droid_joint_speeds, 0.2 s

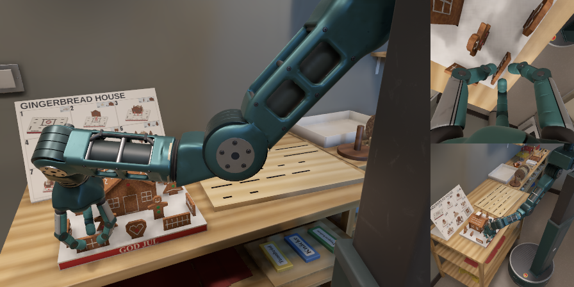R joints -89 33 63 -41 -80 -112, 174 507 57, 8 0 -100, -93 -37 -8, 24, tips 0 -20 152, 18 10 152, -18 10 152. Torso joints 740. Base. Camera -325 243 448, 93 0 -36, -1 -100 -2

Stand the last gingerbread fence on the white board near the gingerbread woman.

[-0.01, -0.04, 0.51, 0.04, -0.36, -0.31, 0.69, 0.000, -0.039, 0.000, 0.031, 0.021, 0.001, -0.033, 0.018, 0.001, 0.000, 0.000, 0.000, 0.00]
